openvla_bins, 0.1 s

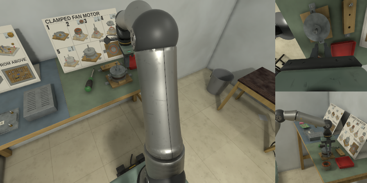R -60 -155 747, -1 68 74, -34 -70 63, 19. Base. Camera 539, 0 -67 -74

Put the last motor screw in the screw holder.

128 131 132 128 131 128 43 128 128 128
